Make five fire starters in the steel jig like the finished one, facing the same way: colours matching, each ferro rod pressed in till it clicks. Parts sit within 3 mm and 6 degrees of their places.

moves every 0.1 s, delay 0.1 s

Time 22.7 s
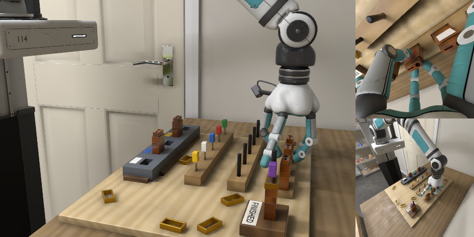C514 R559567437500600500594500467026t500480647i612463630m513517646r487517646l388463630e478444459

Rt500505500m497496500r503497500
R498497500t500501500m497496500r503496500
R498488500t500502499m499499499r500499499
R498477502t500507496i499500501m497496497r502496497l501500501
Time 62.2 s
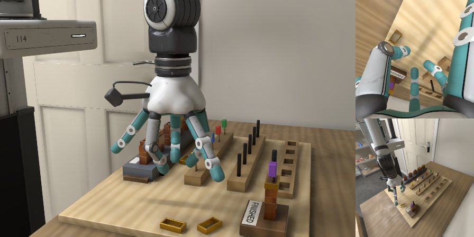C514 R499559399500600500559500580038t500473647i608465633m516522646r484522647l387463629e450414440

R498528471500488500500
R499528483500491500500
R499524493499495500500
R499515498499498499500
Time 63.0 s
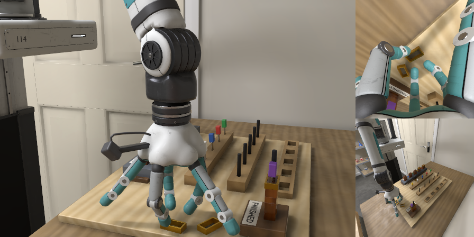C514 R499573387500600500544500590038t500473647i608465633m516522646r484522647l387463629e454428429

hold
hold
hold
R500499501
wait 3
R498506500500501500500t500504500m498498500r502497500
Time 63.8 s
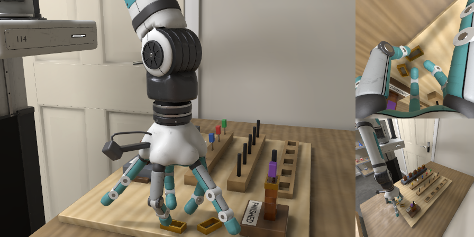C514 R499573388500600500544500590038t500473647i608465633m516522646r484522647l387463629e454428429

R498512500501502500500t500505500m498497500r503496500
R498511500t500505500m498497500r503496500
R499506500t500505500m498497500r503496500
R499503500t500505500m497497500r503496500
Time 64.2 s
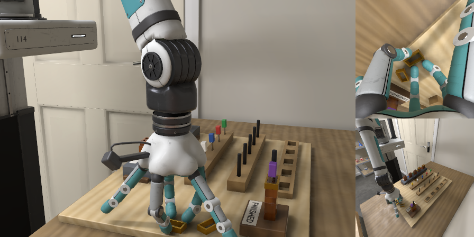C514 R498577388500600501546499589029t500478647i608465633m514519646r486518647l387463629e455431427

Rt500505500m497497500r503496500
Rt500506500m497497501r503496500
R500501501500500500500t500501499m498496500r501500499
Rt500503499m500499500r502498499
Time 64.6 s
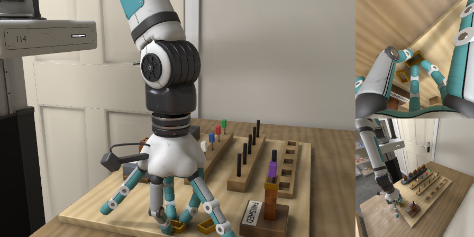C514 R498577387500600500546500589023t500482648i608465633m511517647r488516648l387463629e455432427

R500500502t500506497i504499497m499497498r503495498l502501502
R500491502500501500500t500508496i500500499m498497497r503494497l506502505
R500479503500503500500i497501502
R499467509500507499500i494502505m498496498r503494497l506502505
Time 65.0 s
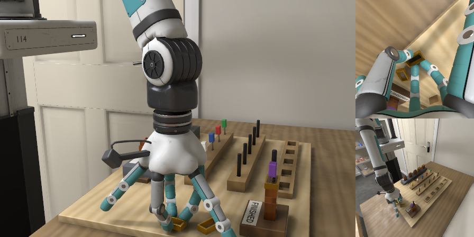C514 R499575388500600500547500588021t500482647i608465633m511516646r489515647l391464632e455431428

R498462519500511499500t500507497i494502505l506502505
R497465531500515500500i494502505l506502505
R498472541500519501500i494502504l506502504
R498480547501522500500l506502504
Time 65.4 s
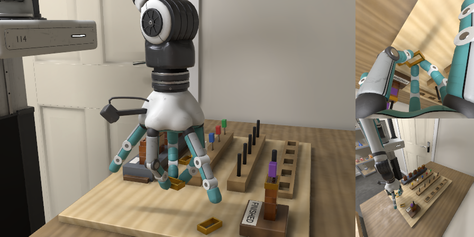C514 R498561398500600499562500578021t500483647i602467638m511516646r489515647l397466638e451418435

R497486549501523500500r502494497l506502504
R497491550501524500500i497501502l506502503
R497494551500525500500
R497496552500526500500
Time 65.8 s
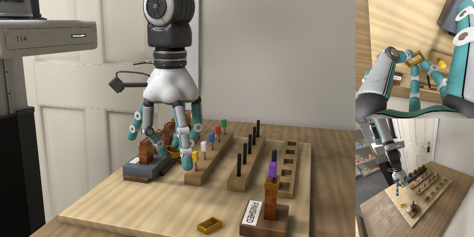C514 R497556416500600500583500556021t500483647i598468641m511516646r489515647l404468641e450409447

R497497552501527500500
R497498551501526500500
R496498551501526500500
R497498551501525500500
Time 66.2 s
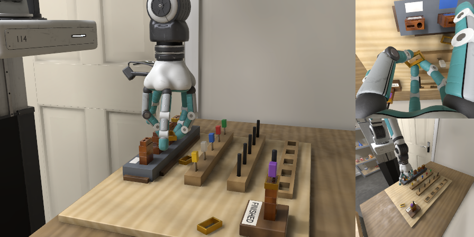C514 R496555441500600499599500516021t500483647i596469642m511516646r489515647l406469642e450404459

R496498551501523500500
R497498551501521500500
R497497549501519499500
R497498544501515500500
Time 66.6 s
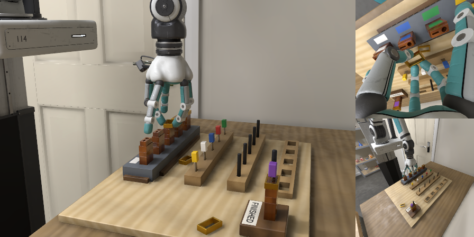C514 R495554463500600499598500483021t500483647i596469642m511516646r489515647l406469642e450401470

R497499536501511500500
R498502524500507500500
R498505513500504500500
R499504505
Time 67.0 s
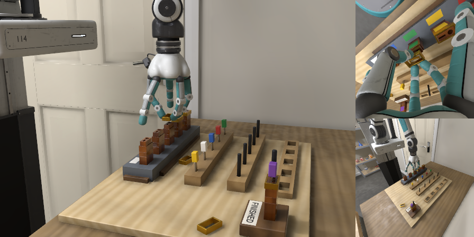C514 R495555476500600499595500469021t500483647i596469642m511516646r489515647l406469642e450400479

R499501501501500499500
hold
hold
hold
